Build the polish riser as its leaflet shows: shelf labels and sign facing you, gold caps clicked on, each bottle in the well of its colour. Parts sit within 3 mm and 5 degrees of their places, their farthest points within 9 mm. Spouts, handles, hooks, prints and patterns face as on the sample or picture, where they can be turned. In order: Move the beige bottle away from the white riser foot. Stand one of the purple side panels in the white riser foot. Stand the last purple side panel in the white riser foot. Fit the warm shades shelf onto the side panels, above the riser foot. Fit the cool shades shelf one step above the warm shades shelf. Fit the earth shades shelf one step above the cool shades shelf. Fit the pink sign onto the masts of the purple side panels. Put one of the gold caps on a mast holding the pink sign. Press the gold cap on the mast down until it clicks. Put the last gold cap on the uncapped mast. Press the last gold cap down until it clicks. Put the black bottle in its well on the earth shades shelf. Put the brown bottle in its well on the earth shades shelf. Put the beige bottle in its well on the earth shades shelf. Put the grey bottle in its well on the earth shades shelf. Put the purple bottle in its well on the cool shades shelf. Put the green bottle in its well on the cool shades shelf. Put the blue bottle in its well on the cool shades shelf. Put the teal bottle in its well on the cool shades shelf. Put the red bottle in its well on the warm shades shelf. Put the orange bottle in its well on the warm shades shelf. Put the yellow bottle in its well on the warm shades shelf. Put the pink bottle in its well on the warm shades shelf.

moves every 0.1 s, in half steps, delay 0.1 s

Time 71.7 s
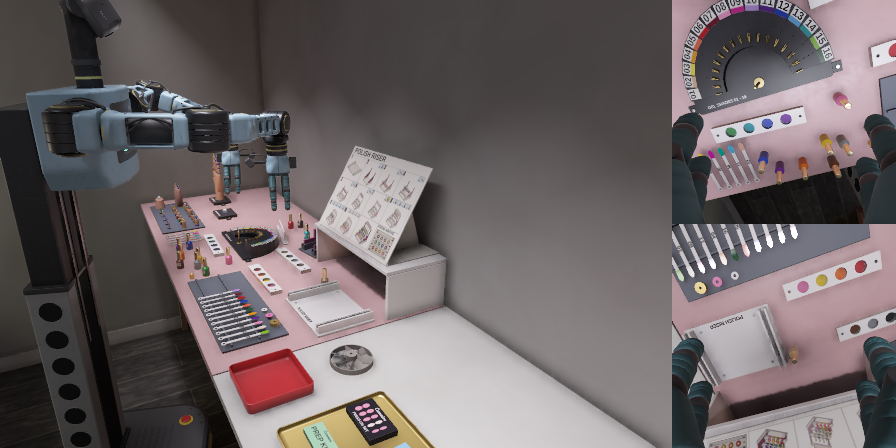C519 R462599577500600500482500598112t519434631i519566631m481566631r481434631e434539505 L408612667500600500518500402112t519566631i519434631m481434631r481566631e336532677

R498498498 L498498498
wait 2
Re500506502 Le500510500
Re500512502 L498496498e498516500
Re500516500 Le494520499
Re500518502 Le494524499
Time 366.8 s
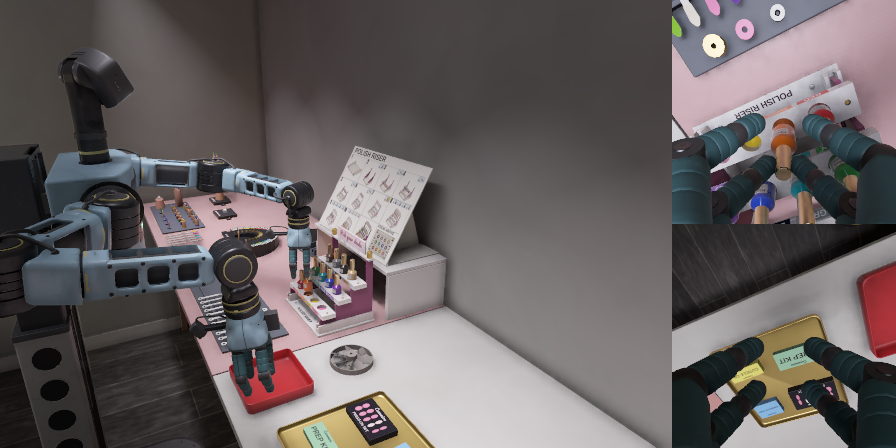C519 R470631416512599501490500600028t519478631i519522631m481522631r481478631e392568388 L477644550500600500496500600026t518521631i519479631m481487632r481513632e411584588

hold
L496498502
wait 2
L498506500
L498514498
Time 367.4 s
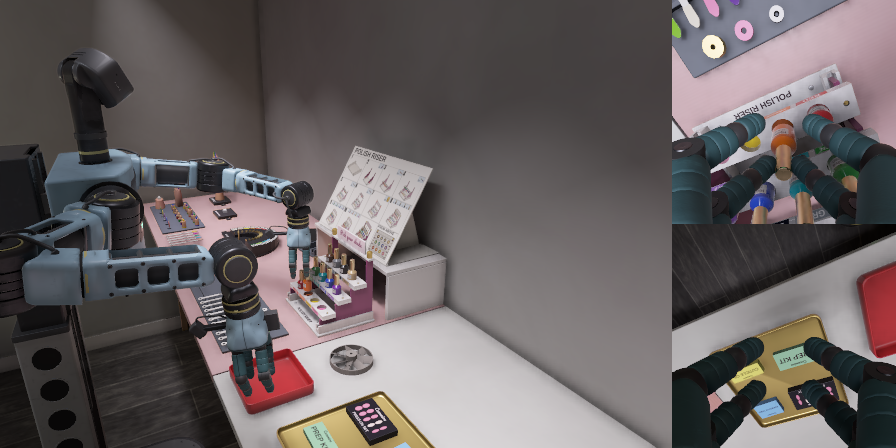C519 R470631416512599501490500600028t519478631i519522631m481522631r481478631e392568388 L477644550500600500495500600026t518521631i519479631m481487632r481513632e411584589

L498520498
L498520500
L498520500
L498518500
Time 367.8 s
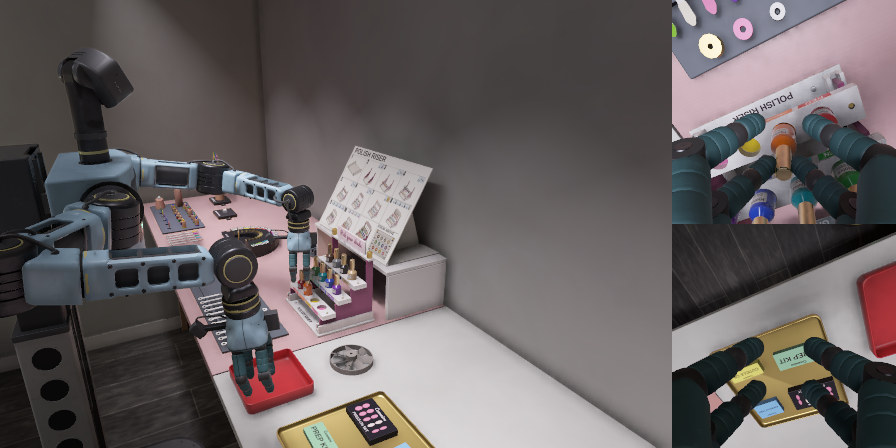C519 R470631416512599501490500600028t519478631i519522631m481522631r481478631e392568388 L477647550500600500495500600026t518521631i519479631m481487632r481513632e411585588

L498514500
hold
hold
hold
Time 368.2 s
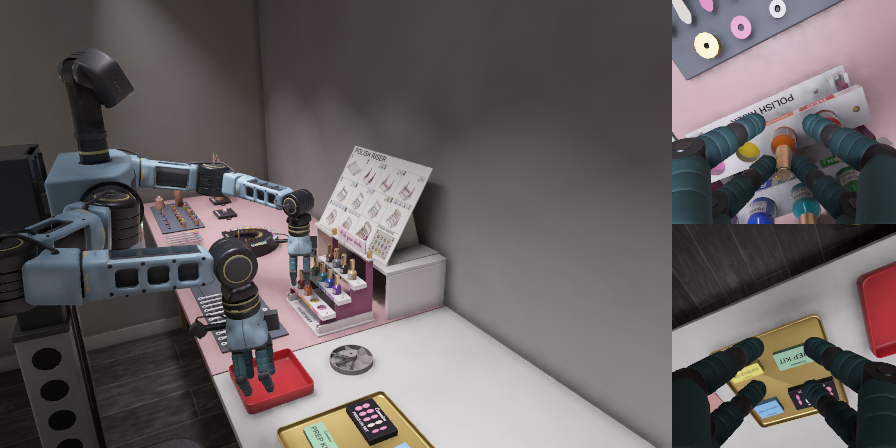C519 R470631416512599501490500600028t519478631i519522631m481522631r481478631e392568388 L477649550500600500496500600026t518521631i519479631m481487632r481513632e411586587

Lm500502499r500498499
Lm500501500r500499500
Lt500501500i500499500m500499500r500501500
Lt500503500i500497500m500497500r500503500
Lt500499500i500499500
Lt500499500i500501500
Lm500493499r500507499
L496498502m500495499r500506499
Lr500504499
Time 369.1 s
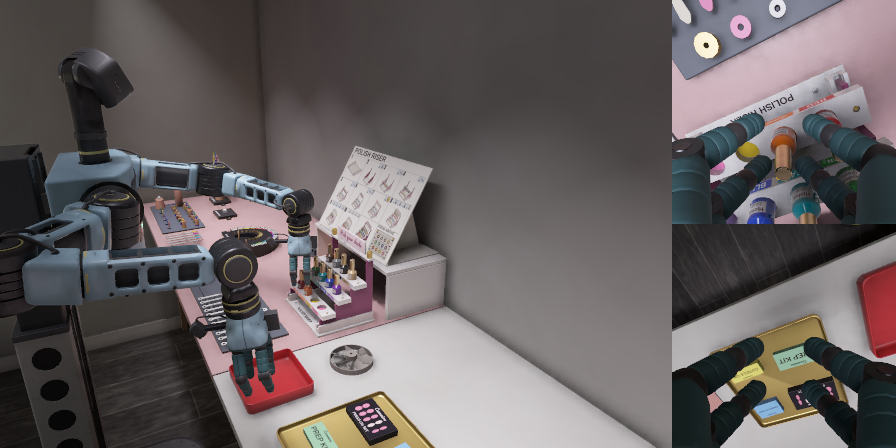C519 R470631416512599501490500600028t519478631i519522631m481522631r481478631e392568388 L477649550500600500496500600026t518521631i519478631m481481632r481518632e411587587

hold
hold
L498482500
L496466503
L482462514500502496500
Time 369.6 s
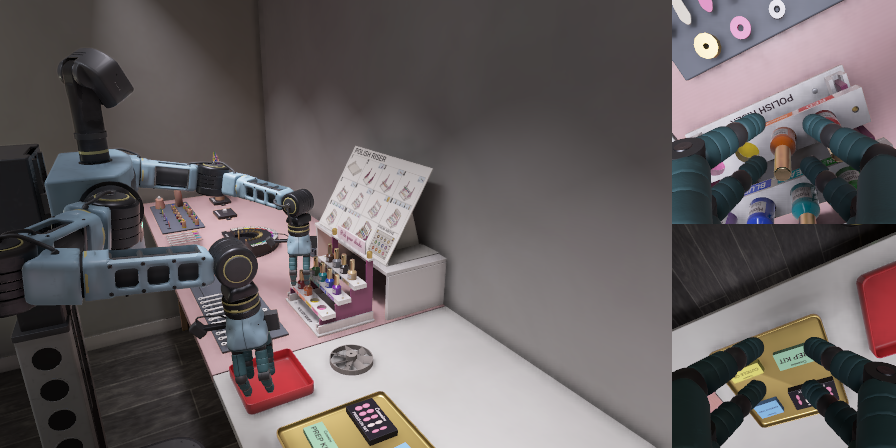C519 R470631416512599501490500600028t519478631i519522631m481522631r481478631e392568388 L477649550500600500496500600026t518521631i519479631m481479631r481521631e411586587

L462470532501504494500
L432482564501508492500
L404492593499508492500
L381500617499510492500e390496640
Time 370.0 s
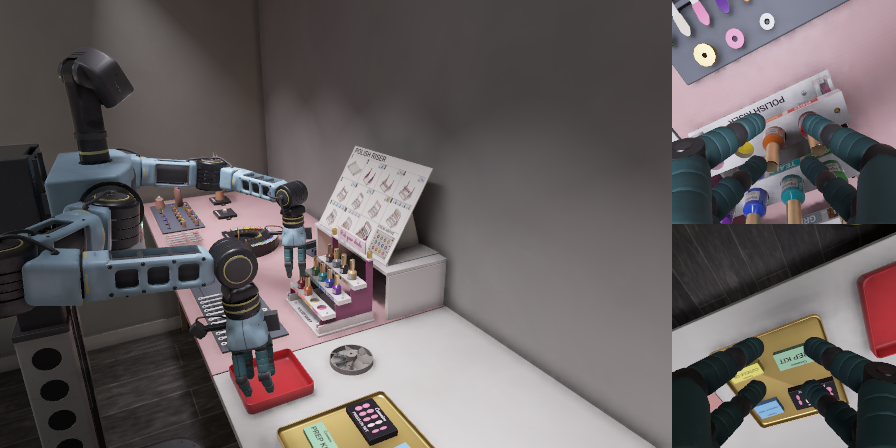C519 R471632416512599501490500600028t519478631i519522631m481522631r481478631e392568388 L473643554503600500497500600026t518521631i519479631m481479631r481521631e407584596

L370506625499510492500e371496634
L366510629501510494500e354490621
L363514631501508494500
L364514629499508494500
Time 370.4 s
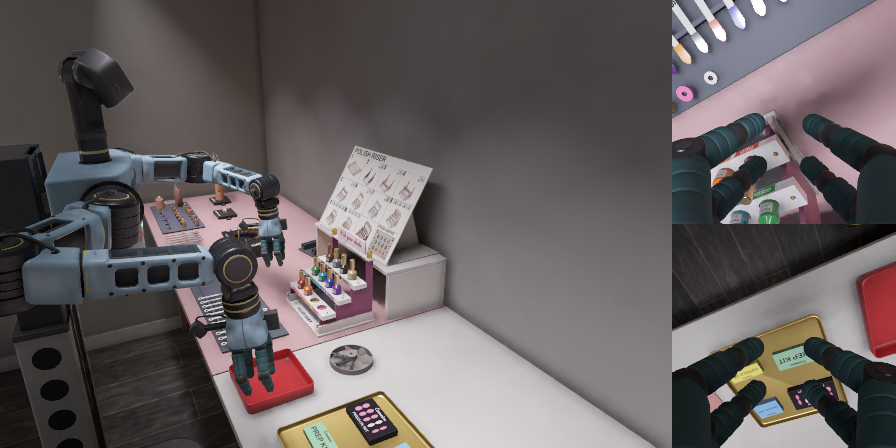C519 R470631416512599501490500600028t519478631i519522631m481522631r481478631e392568388 L454644573509600500503500600026t518521631i519479631m481479631r481521631e388584618

L362514628499508494500
L358514626499508494500
L356512626501510494500
L354512621501510494500
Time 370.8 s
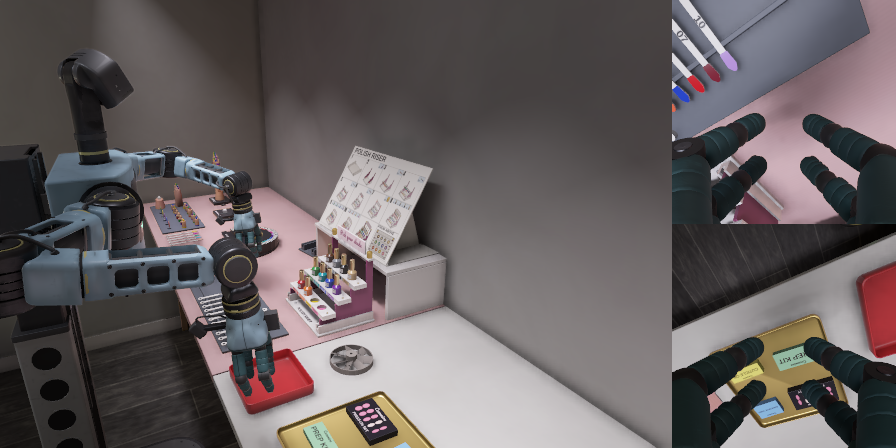C519 R470631416512599501490500600028t519478631i519522631m481522631r481478631e392569388 L433646594513599499507500600026t518521631i519479631m481479631r481521631e359582631

L355510619501510494500
L353510615499510492500
L353510613499510492500
L354512607499510492500
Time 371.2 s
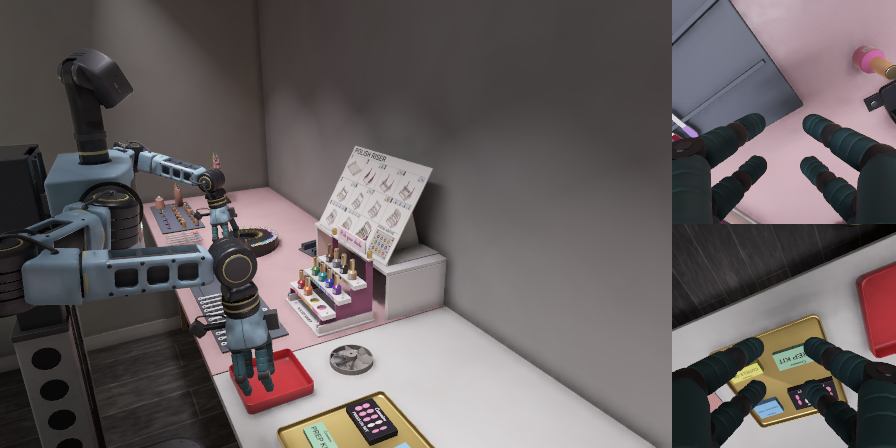C519 R470631416512599501490500600028t519478631i519522631m481522631r481478631e393569388 L410648613518598497513500599026t518521631i519479631m481479631r481521631e327577629

L357514602499508492500e374462422
L364518588501508492500
L374524573501508492500
L399526552501506494500
